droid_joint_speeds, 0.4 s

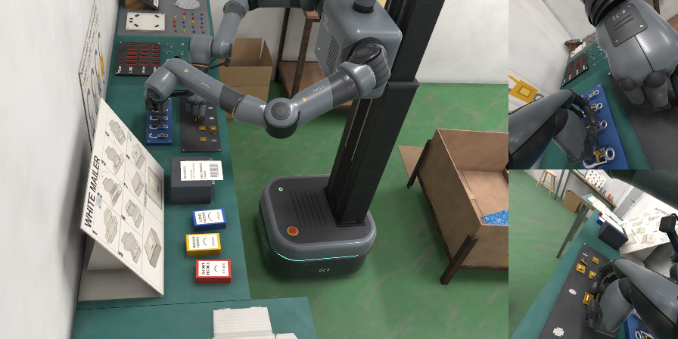R joints 63 46 -70 106 79 -49 -6, 534 32 16, -1 -1 -100, 24 97 -1, 5, tips 17 32 108, 25 61 109, 6 44 75, -13 40 66. L joints 61 32 -48 70 86 -69 -42, 665 45 24, 0 2 -100, -18 98 2, 0, tips 17 -38 107, 24 -53 109, 6 -44 64, -14 -42 56. Torso joints 546. Camera 687 1324 1040, -20 -69 -69, -98 17 11

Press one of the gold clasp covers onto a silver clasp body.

[-0.02, -0.01, -0.01, -0.02, -0.01, 0.02, -0.01, 0.95, 0.000, 0.000, 0.000, 0.000, 0.000, 0.000, 0.000, 0.000, 0.000, 0.000, 0.000, 0.000, 0.02, 0.01, -0.05, -0.02, 0.03, 0.04, 0.06, 1.00, 0.000, 0.000, 0.000, 0.000, 0.000, 0.000, 0.000, 0.000, 0.000, 0.000, 0.000, 0.000, 0.003]
